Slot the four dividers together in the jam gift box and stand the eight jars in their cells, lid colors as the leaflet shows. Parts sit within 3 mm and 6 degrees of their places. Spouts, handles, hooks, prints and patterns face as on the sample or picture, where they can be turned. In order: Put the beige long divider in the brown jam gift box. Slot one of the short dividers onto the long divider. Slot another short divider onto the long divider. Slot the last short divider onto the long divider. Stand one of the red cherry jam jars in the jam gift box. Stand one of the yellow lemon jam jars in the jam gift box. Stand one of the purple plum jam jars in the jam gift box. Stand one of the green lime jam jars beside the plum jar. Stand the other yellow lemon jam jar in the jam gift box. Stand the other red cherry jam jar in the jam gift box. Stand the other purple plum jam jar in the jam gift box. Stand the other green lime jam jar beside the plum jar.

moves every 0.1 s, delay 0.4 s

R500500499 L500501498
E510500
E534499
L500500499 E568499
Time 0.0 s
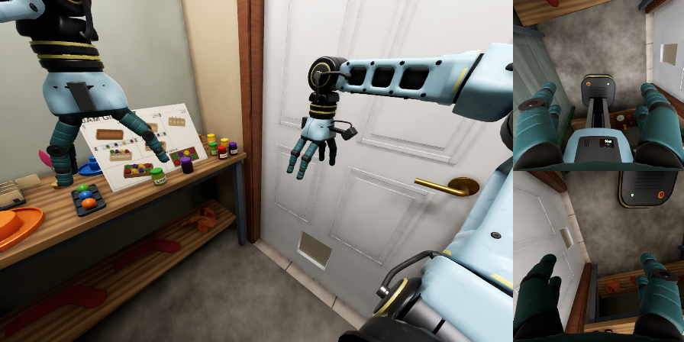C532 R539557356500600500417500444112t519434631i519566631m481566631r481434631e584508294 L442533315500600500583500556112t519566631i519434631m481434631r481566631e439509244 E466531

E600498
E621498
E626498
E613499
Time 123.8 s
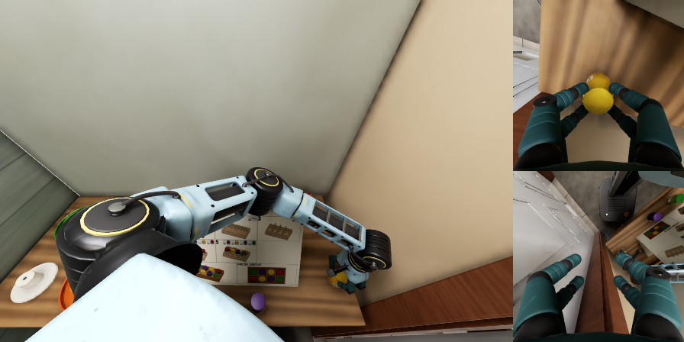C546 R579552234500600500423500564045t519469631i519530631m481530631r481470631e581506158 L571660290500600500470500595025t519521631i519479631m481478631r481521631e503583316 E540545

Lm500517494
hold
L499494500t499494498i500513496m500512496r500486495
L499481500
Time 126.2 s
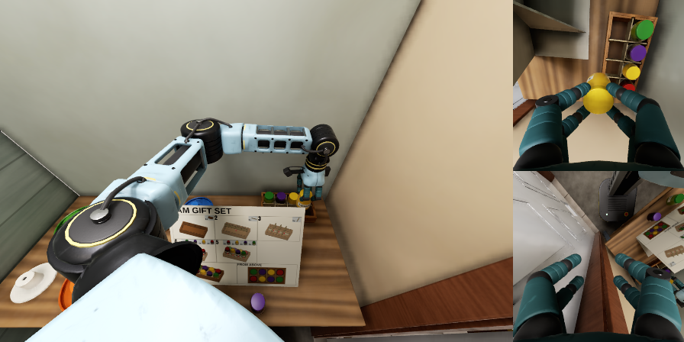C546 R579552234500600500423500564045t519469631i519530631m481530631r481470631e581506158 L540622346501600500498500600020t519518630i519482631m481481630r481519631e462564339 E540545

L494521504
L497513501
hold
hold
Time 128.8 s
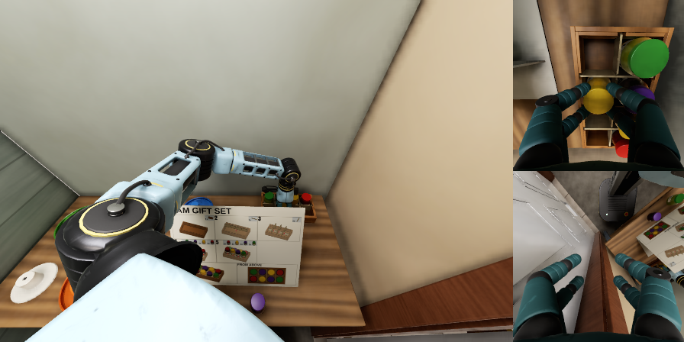C546 R579552234500600500423500564045t519469631i519530631m481530631r481470631e581506158 L529658355500600500504500600020t519518630i519482631m481481630r481519631e460576336 E540545

Lt499500500i500500501m500499500r500501500
Lt500502500i500498500m500498500r500502500
Lt500504500i500496500m500496500r500504500
L499502500
L499501500i500497500m500497500
Lr500502500
Lr500501500
Lt500501500i500498500r500501500
L500499499t500502500m500499500r500501500
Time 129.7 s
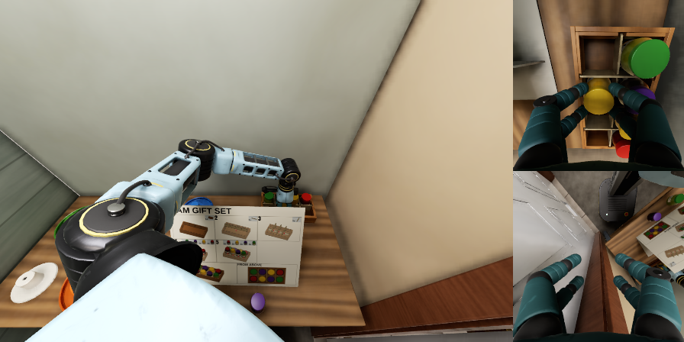C546 R579552234500600500423500564045t519469631i519530631m481530631r481470631e581506158 L529659355500600500504500600028t519522630i519478631m481477630r481523631e460576336 E540545

L500496499
L499491499
L497483499
L493474499500502500500t499501501
L480470497500507500500t499507501i500493500m500493501r500506500
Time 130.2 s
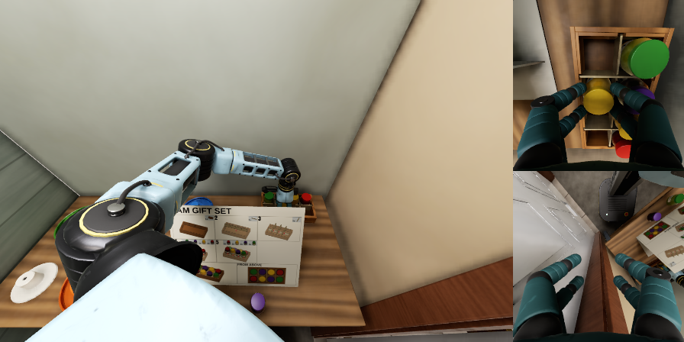C546 R579552234500600500423500564045t519469631i519530631m481530631r481470631e581506158 L529658355500600500504500600032t519524631i519476631m481476631r481525631e460575336 E540545

L460472495500514500500
L440480493499520501500t500505500
L426488492499525501500r500503500
L419495491499528501500i500499500
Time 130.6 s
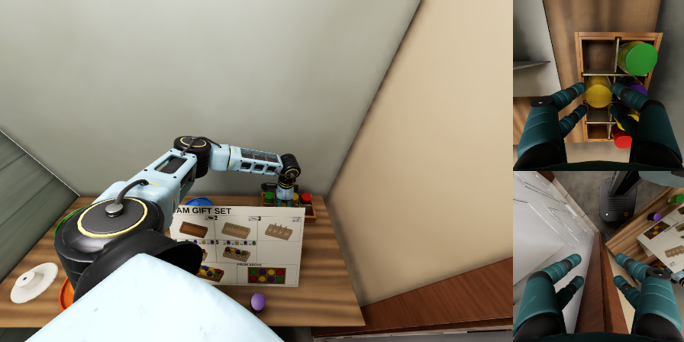C546 R579552234500600500423500564045t519469631i519530631m481530631r481470631e581506158 L527651355500600501506499600035t518526631i519474631m481474631r481526631e456572337 E540545

L417499490499529501500
L417500489499529501500
L418501489499529501500
L424503490499527501500
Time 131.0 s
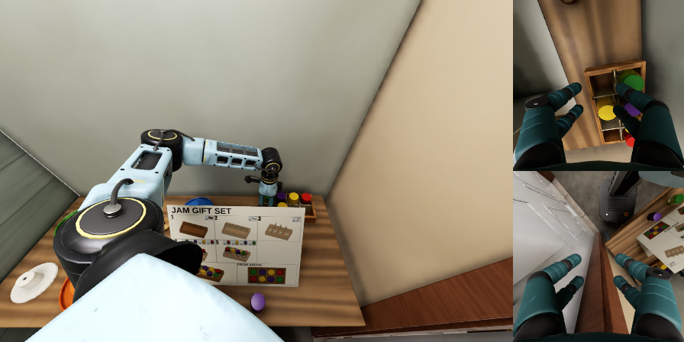C546 R579552234500600500423500564045t519469631i519530631m481530631r481470631e582506158 L506645352500600501531499595046t518531631i519469631m481469632r481531631e435566334 E540545

L434508491499523501500
L451512494500517500500
L468516496500511500500
L483515498
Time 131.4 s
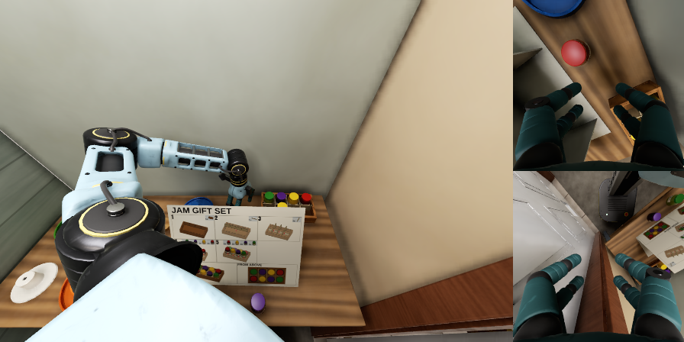C546 R579552234500600500423500564045t519469631i519530631m481530631r481470631e582506158 L479645349500600500560500580046t518531631i519469631m481469632r481531631e415559323 E540545

L493512499
hold
hold
hold
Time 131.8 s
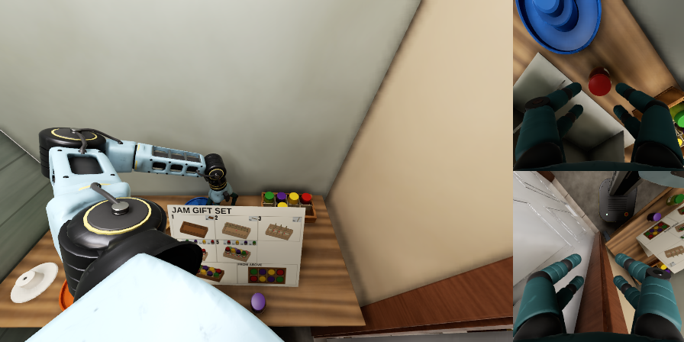C546 R579552234500600500423500564045t519469631i519530631m481530631r481470631e582506158 L466650348500600500571500570046t518531631i519469631m481469632r481531631e408556317 E540545

hold
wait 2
L503507501
L505514503t500495500i500505500m500506500r500495500
L505518503
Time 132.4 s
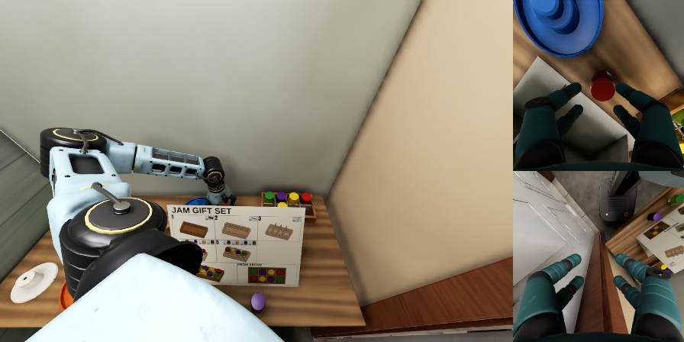C546 R579552234500600500423500564045t519469631i519530631m481530631r481470631e582506158 L466651348500600500572500570046t518531631i519469631m481469632r481531631e408556317 E540545

L504519502t500495500r500495500
L502518501500500500500t500494500i500505500m500506500r500495500
L501516500t500494500i500505500m500506500r500495500
L500512499t500494500i500505500m500506500r500495500
Lt500494500i500505500m500506500r500495500
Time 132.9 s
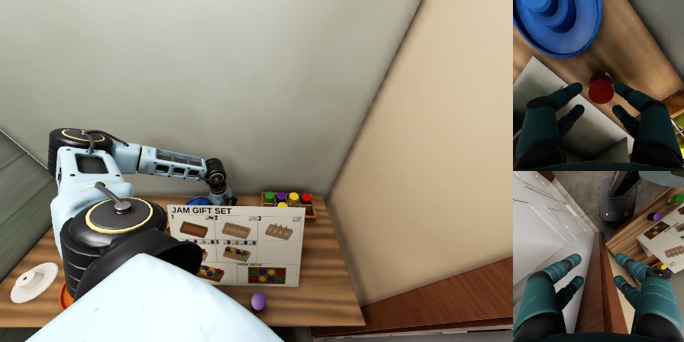C546 R579552234500600500423500564045t519469631i519530631m481530631r481470631e582506158 L467655348500600500572500570038t518527631i519472631m481473632r481527631e411558320 E540545

Lt500499500i500505500m500506500r500495500
Li500505500m500501499r500495500
Lt500496499i500503499m500505498r500496499
Lt500490497i500510497m500513496r500489497
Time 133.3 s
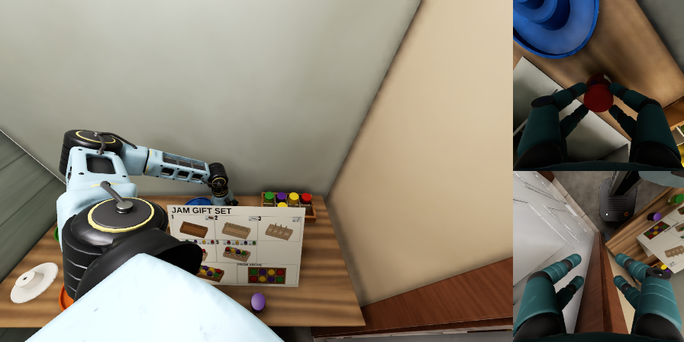C546 R579552234500600500423500564045t519469631i519530631m481530631r481470631e582506158 L467660349500600500572500570027t518521631i519478631m481479632r481522631e412560321 E540545

Lt500486495i500517493m500520492r500483493
L500501500t500486495i500520492m500522491r500481492
hold
hold
